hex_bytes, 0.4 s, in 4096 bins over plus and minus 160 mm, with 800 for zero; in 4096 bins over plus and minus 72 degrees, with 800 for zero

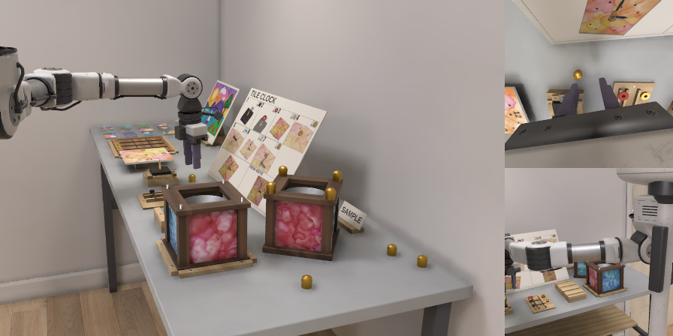R -168 437 1492, 3 100 2, 57 0 -82, 38. Base. Camera 504, 0 29 96, 100 -1 0

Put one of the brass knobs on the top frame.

86D71B8797FB7C87E7A78800800800
